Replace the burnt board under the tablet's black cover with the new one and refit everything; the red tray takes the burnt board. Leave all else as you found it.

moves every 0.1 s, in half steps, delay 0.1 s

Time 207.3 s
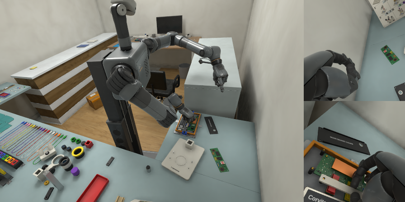C535 R542712471501600501581500441000t516535608i525557609m506545563r486543556e499635403 L590641471507600493481508598000t535423594i530390621m506460564r487463559e528582566

Rt500496500i500503500
Rt500498500i500503500m500499504r500498504
Rt501499500m500498507r500499505
R500498500m500498508r500499505
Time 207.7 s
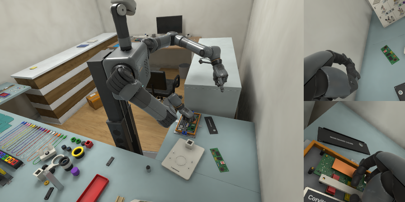C535 R542712471501600501581500441005t516531608i525561609m506544565r487542558e499635403 L590641471507600493481508598000t535423594i530390621m506460564r487463559e528582566

R500494500t501501500m500500506r500499506
R499492498500498500500t500506499i499495499m500501505r500498506
R499496498500492500500i499494499
R500498500500486500500
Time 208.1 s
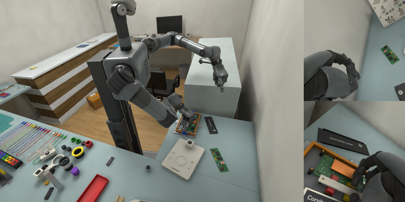C535 R542711471501600501581500442001t517534608i525559609m506544573r487540566e499634402 L590641471507600493481508598000t535423594i530390621m506460564r487463559e528582566

R500500500500484500500t500503500i499495500
R502500499500484500500i499495500
R502500499500482500500t500502500
R500500500501478502500t500503500i500497500
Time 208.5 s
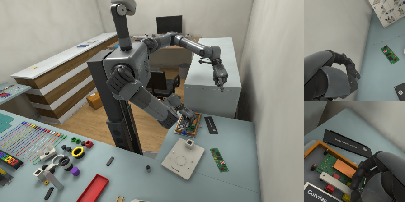C535 R542711471501600501588500452000t517538608i524552609m506544575r487540567e500633399 L590641471507600493481508598000t535423594i530390621m506460564r487463559e528582566

R499500498499474503500t500504500
R500500500500472500500t501501499i500498499e515480478
R502500499500474500500t501507496i499492495m500500497r500500497
R500500500500480500500t501502498i500497498
